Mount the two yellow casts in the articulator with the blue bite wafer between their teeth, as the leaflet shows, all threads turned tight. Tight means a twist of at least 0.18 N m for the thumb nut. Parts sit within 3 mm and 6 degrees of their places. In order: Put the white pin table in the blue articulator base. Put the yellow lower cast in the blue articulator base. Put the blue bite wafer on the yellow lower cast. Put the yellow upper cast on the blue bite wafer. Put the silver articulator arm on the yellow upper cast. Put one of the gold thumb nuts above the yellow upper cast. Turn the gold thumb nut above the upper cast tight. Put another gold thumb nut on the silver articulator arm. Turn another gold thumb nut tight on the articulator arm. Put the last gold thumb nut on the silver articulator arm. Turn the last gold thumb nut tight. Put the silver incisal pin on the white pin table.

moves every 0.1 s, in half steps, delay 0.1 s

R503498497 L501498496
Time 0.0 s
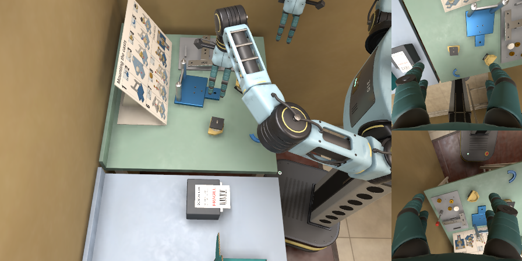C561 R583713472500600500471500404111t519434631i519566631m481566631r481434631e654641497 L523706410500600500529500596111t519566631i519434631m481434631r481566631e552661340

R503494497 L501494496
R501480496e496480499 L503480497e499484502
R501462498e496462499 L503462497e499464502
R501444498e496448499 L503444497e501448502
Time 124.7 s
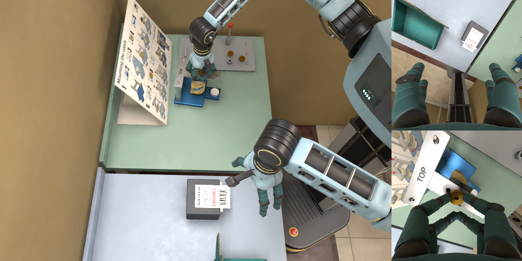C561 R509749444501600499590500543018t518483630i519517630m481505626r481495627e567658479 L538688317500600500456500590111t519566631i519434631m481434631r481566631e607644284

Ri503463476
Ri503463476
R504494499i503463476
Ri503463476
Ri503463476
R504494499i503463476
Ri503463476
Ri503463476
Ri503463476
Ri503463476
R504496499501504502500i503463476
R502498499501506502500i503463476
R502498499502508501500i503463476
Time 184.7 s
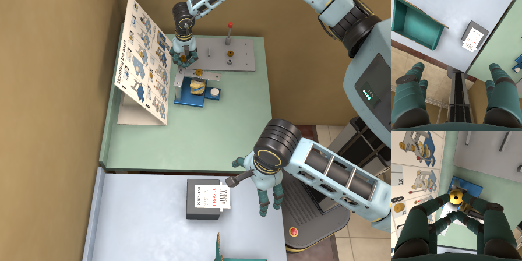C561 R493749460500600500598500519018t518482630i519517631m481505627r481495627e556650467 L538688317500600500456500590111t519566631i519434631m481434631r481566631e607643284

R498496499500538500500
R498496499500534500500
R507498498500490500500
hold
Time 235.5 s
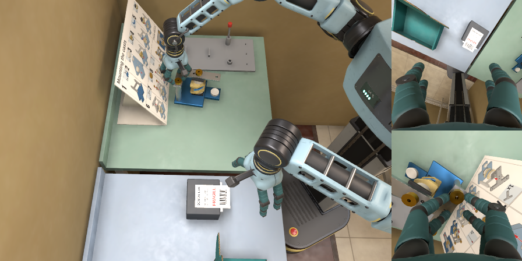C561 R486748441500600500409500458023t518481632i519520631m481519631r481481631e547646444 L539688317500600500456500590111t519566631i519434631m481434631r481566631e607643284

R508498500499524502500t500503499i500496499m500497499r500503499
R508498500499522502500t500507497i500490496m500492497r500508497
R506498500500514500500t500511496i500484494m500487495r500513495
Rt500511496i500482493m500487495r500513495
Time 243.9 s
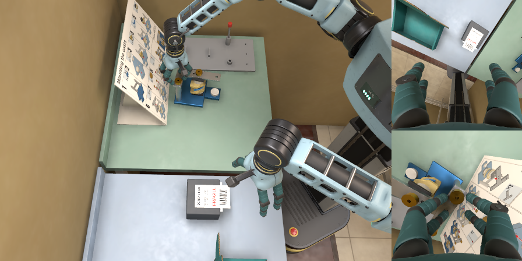C561 R486748441500600500409500458025t519480631i519522631m481522631r481478631e547645445 L539688317500600500456500590111t519566631i519434631m481434631r481566631e607643284

R506498500500524500500t500498500i500495500m500496500r500504500
R504498499500520500500i500501500m500496500r500504500
Ri500501500m500496500
R504498501t500501500i500498499m500499500r500499500
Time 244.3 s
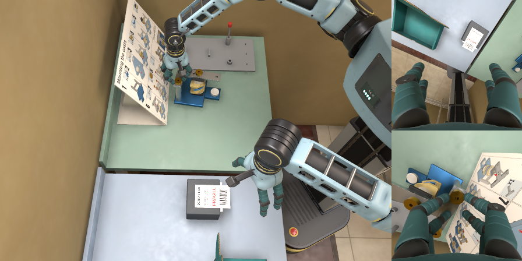C561 R486748441500600500405500468023t519480631i519520631m481518631r481482631e547645444 L539688317500600500456500590111t519566631i519434631m481434631r481566631e607643284

Rt500505499i500491498m500495498r500505499
Rt500509497i500485495m500489495r500511496
Rt500511496i500483494m500486494r500515494
hold
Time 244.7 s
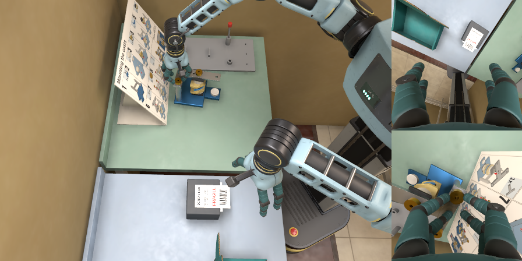C561 R486748441500600500405500469020t519482630i519518631m481510628r481489629e547645444 L539688317500600500456500590111t519566631i519434631m481434631r481566631e607643284

Rt500508498i500487496m500495498r500505498
R504496499500498500500t500502500i500496499m500501501r500498501
R502496499500496500500t500498500i500501500m500505502r500495502
R502496499500490500500t500496500i500503500m500507502r500493502
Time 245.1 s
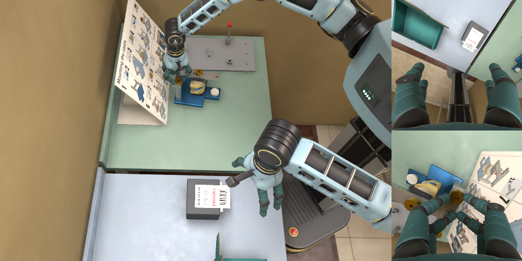C561 R486748441500600500405500468021t519481631i519519631m481507627r481491628e547645444 L539688317500600500456500590111t519566631i519434631m481434631r481566631e607643284

R501498498500484500500t500495500i500505500m500508501r500492501
R501498498500480500500i500504500
R501498498500480500500t500499500i500502500m500507501r500493501
Rm500508502r500493502
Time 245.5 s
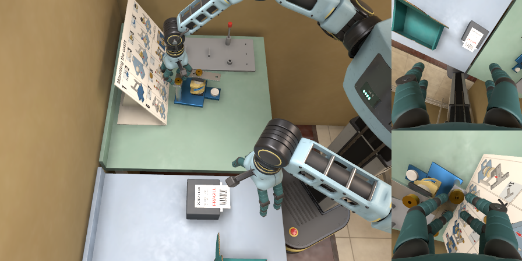C561 R486748441500600500409500459030t519477631i519523631m481515629r481484629e547646445 L539688317500600500456500590111t519566631i519434631m481434631r481566631e607643284

Rt500499500m500508502r500493502
Rt500499500
Rm500504501
hold
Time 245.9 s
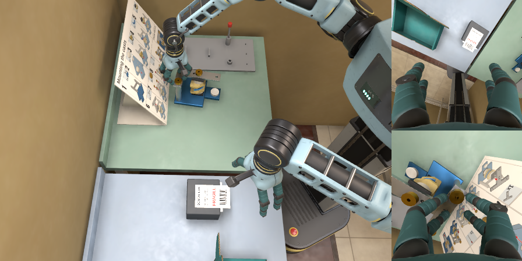C561 R486748441500600500410500456031t519476631i519523631m481523631r481477631e547646445 L539688317500600500456500590111t519566631i519434631m481434631r481566631e607643284

Rr500499500
hold
Rt500505500i500495500m500496500r500504500
R504498499502502501500t500509500
R504498499502506501500t500504500i500495500m500495500
R506498500499516502500t500502500i500495500m500496500r500504500
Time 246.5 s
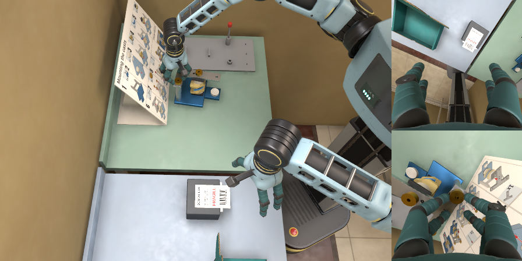C561 R486748441500600501410500457023t519481631i519520631m481520631r481480631e547646445 L539688317500600500456500590111t519566631i519434631m481434631r481566631e607643284

R508498500499524502500t500498500i500500499m500496500r500504500
R508498500500522500500t500499500m500496500r500504500
R506498500500514500500t500505499i500493498m500495499r500504499
R504498499500506500500t500509497i500486496m500490496r500509496
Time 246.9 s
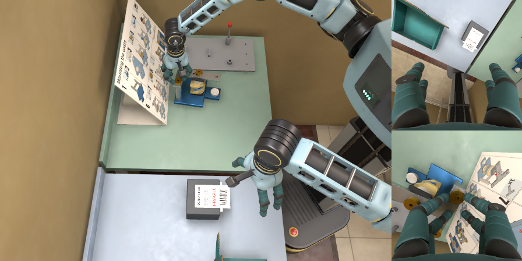C561 R486748441500600500405500468023t519480631i519520631m481515631r481484631e547645444 L538688317500600500456500590111t519566631i519434631m481434631r481566631e607643284

Rt500512496i500481494m500487494r500513494
hold
Ri500482494m500493497r500508497
hold
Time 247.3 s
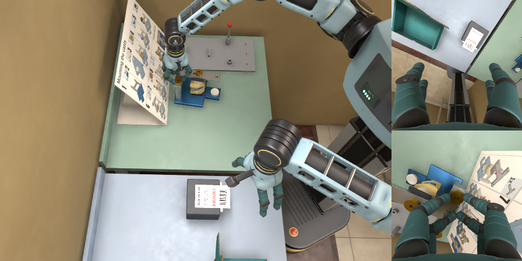C561 R486748441500600500405500469019t519482631i519518631m481506627r481494627e547645444 L538688317500600500456500590111t519566631i519434631m481434631r481566631e607643284

Rr500504499
Rt500511496i500482493
Rt500508498i500486496m500497499r500503499
R504496499500498500500t500503499i500495498m500499499r500501499
R502496499500496500500t500499500i500501500m500501500r500499500
R502496499500490500500t500497500i500503500m500503500r500497500
R501498498500484500500t500495500i500505500m500505500r500495500
R501498498500480500500t500494500i500505500m500511502r500489502
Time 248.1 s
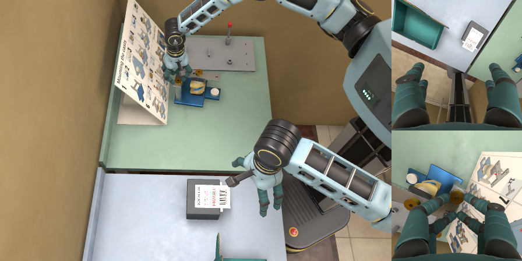C561 R486748441500600500406500466024t519480631i519521631m481508627r481492627e547645444 L539688317500600500456500590111t519566631i519434631m481434631r481566631e607643284

R501498498500480500500t500497500i500503500m500512503r500488503
Rm500511503r500489503
Rm500508502r500492502
hold
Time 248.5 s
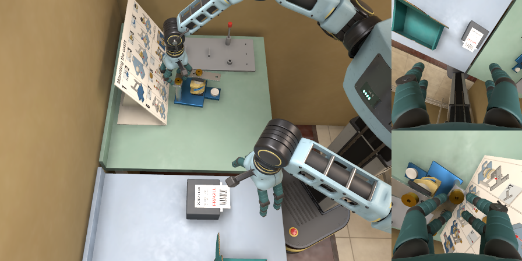C561 R486748441500600500410500457032t519476631i519524631m481519630r481481630e547646445 L539688317500600500456500590111t519566631i519434631m481434631r481566631e607643284

Rm500503501
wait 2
R504498499500502500500t500504500i500494499m500496500r500504500
R504498499500506500500
R506498500502516501500t500504500m500495500
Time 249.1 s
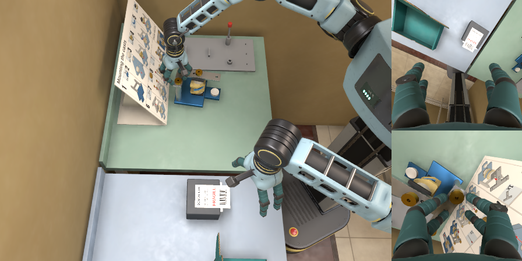C561 R486748441500600500410500457028t519478631i519522631m481522631r481478631e547646445 L539688317500600500456500590111t519566631i519434631m481434631r481566631e607643284

R508498500502524501500t500504500i500495500m500496500r500504500
R508498500500522500500t500504500i500501500m500496500
R506496500500514500500t500499500m500496500r500504500
Rt500501500i500498500m500499500r500499500
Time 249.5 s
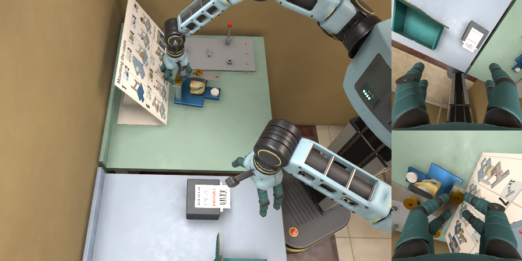C561 R486748441500600500405500468022t519481631i519520631m481517631r481482631e547645444 L539688317500600500456500590111t519566631i519434631m481434631r481566631e607643284

Rt500504498i500491497m500495498r500505498
R502498499t500509497i500485495m500489496r500511496
Rt500511496i500482493m500486494r500515494
Ri500483494r500511496
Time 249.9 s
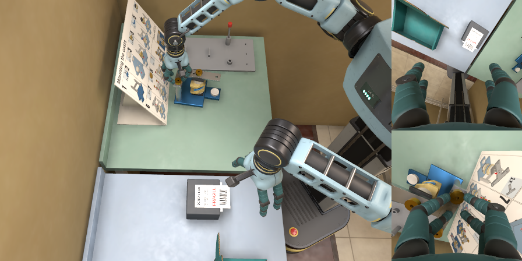C561 R486748441500600500405500469020t519482630i519519631m481511629r481489628e547645444 L538688317500600500456500590111t519566631i519434631m481434631r481566631e607643284

Rt500511496
hold
Rt500508498i500487496m500497499r500503499
Rt500503500i500496499m500499500r500501500
R502496499500496500500t500499500i500501500m500501500r500499500
R502498499500490500500t500497500i500503500m500503500r500497500
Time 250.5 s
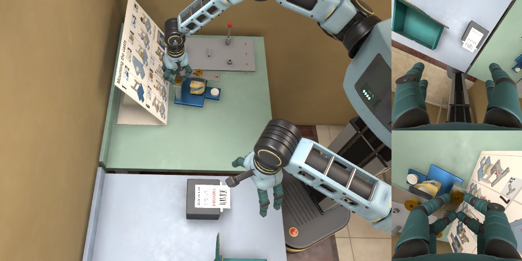C561 R486748441500600500405500469021t519482631i519519631m481507627r481493627e547645444 L539688317500600500456500590111t519566631i519434631m481434631r481566631e607643284

R501498498499482502500t500495500i500505500m500505500r500495500
R501498498499480502500
R501498498500480500500t500498500i500501500m500508501r500493501
Ri500501500m500509503r500491503
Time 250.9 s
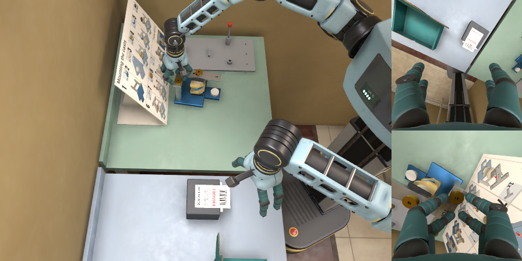C561 R486748441500600500409500459030t519477631i519524631m481512627r481488627e547645444 L539688317500600500456500590111t519566631i519434631m481434631r481566631e607643284

Rt500499500m500510503r500491503
R504498499500498500500m500508503r500492503
hold
Rm500504501r500496501
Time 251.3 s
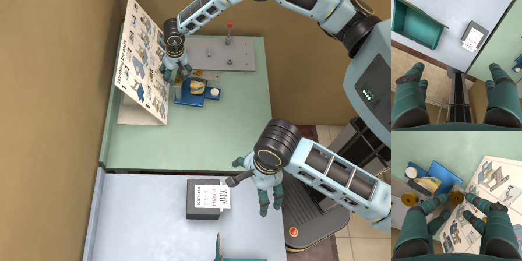C561 R486748441500600500410500456031t519476631i519524631m481521631r481479631e547646445 L539688317500600500456500590111t519566631i519434631m481434631r481566631e607643284

hold
hold
R504496499500502500500t500505500i500495500m500495500r500505500
R504496499500508500500m500495500r500505500
R506496500500516500500
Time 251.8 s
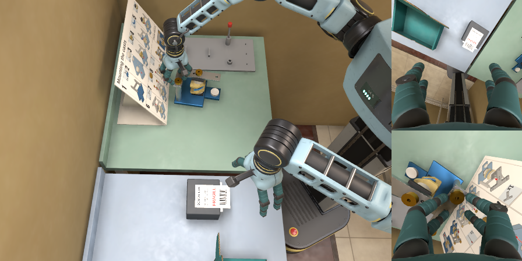C561 R486748441500600500409500458025t519480631i519521631m481520631r481480631e547645445 L539688317500600500456500590111t519566631i519434631m481434631r481566631e607643284

R506498500499524502500t500505500i500495500m500495500r500505500
R506498500499522502500t500501500i500499500m500499500r500501500
R506498502500516500500t500504499i500493498m500494498r500506498
Rt500507497i500487495m500489496r500511496
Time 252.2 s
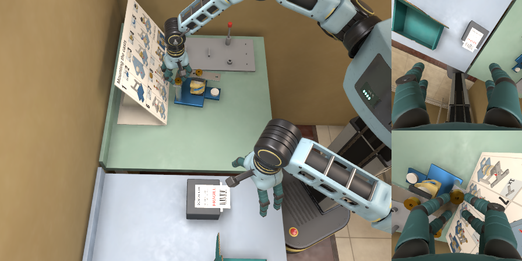C561 R486748441500600500405500469022t519481631i519520631m481517631r481483631e547645444 L539688317500600500456500590111t519566631i519434631m481434631r481566631e607643284

Rt500510496i500483493m500485494r500514494
Rm500489495
Rt500511496i500483494m500492497r500508497
R504496499m500495498r500505498
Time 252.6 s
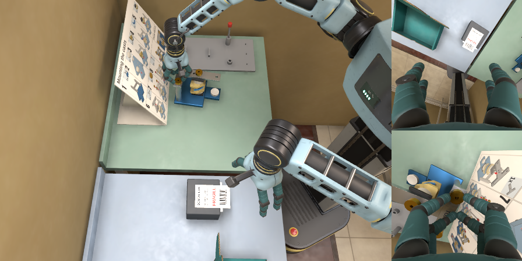C561 R486748442500600500405500470019t519483630i519519631m481506627r481494627e547645444 L538688317500600500456500590111t519566631i519434631m481434631r481566631e607643284

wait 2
R502496499500498500500t500508498i500487496m500497499r500503499
R502496499500496500500t500503500i500495499m500499500r500501500
R502496499500488500500t500499500i500501500m500501500r500499500
R501498498499484502500t500497500i500503500m500503500r500497500
R501498498499480502500t500495499i500505499m500505500r500495500
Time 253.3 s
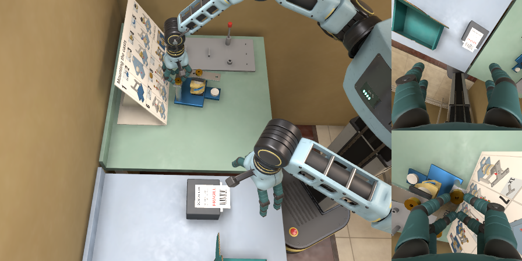C561 R486748441500600500405500468021t519482631i519519631m481507627r481493627e547645444 L539688317500600500456500590111t519566631i519434631m481434631r481566631e607643284

R501498498500482500500t500494500i500506500m500511502r500489502
R502498499502488501500i500502500m500512503r500488503
Rt500499500m500511503r500489503
R504498499500498500500m500508502r500492502
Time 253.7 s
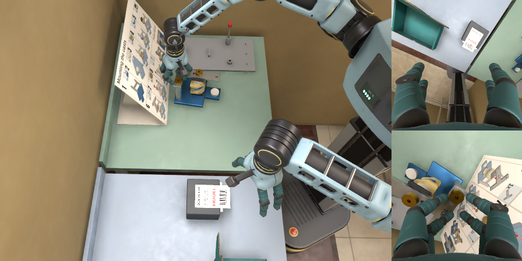C561 R486748441500600500410500457032t519475631i519524631m481517629r481483629e547645444 L538688317500600500456500590111t519566631i519434631m481434631r481566631e607643284

Rt500501500
hold
hold
R502498499500502500500t500509500i500495500m500496500r500504500
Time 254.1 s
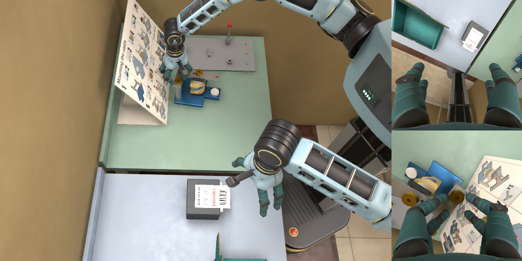C561 R486748441500600500410500457031t519476631i519523631m481523631r481477631e547646445 L539688317500600500456500590111t519566631i519434631m481434631r481566631e607643284

R504498499500506500500t500504500
R507498498500516500500t500504500
R506496500500524500500t500499500i500498500m500496500r500504500
R506498500502522501500i500501500m500496500r500504500
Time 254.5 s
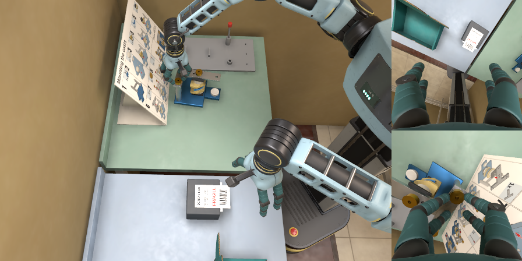C561 R486748441500600500407500464023t519481631i519520631m481519631r481481631e547645444 L539688317500600500456500590111t519566631i519434631m481434631r481566631e607643284

R506498500502516501500
Rt500502500i500496499m500499500r500501500
Rt500507498i500489497m500493498r500507498
Rt500510496i500483494m500487495r500512495
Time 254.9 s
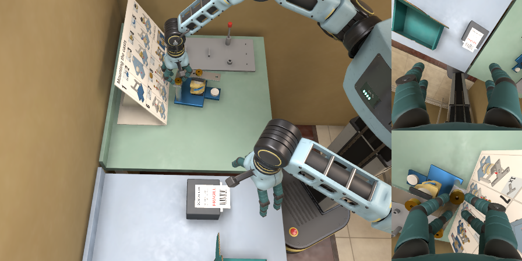C561 R486748441500600501404500471023t519481631i519520631m481516631r481484631e547645443 L539688317500600500456500590111t519566631i519434631m481434631r481566631e607643284

Rt500511496i500482493m500486494r500514494
hold
Rm500495498r500506498
Ri500483494
Rt500508498i500487496m500497499r500503499
R502496499500498500500t500503499i500496498m500499499r500501499
R502496499500494500500t500499500i500501500m500501500r500499500
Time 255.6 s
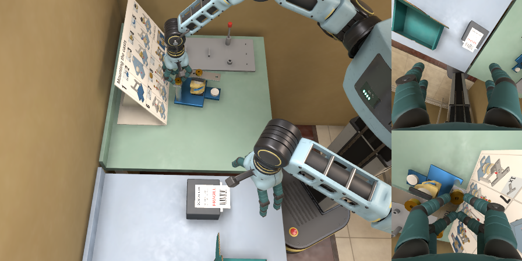C561 R486748441500600501404500471020t519482630i519519631m481507627r481494627e547645443 L538688317500600500456500590111t519566631i519434631m481434631r481566631e608643284

R502496499500488500500t500497500i500503500m500503500r500497500
R501496498499484502500t500495500i500505500m500505500r500495500
R501496498499482502500m500504500
R501498498500482500500t500499500i500502500m500508501r500492501
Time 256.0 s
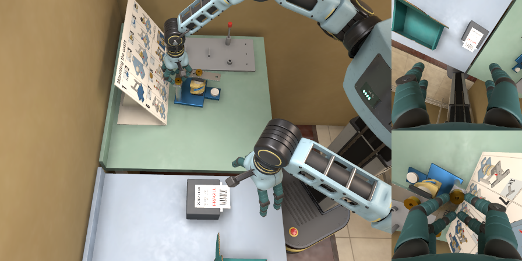C561 R486748441500600500407500464027t519478631i519522631m481510627r481490627e547645444 L539688317500600500456500590111t519566631i519434631m481434631r481566631e607643284

Rt500499500m500509502r500491502
R502498499500494500500m500510503r500490503
R504498499m500508503r500492503
Rr500494502
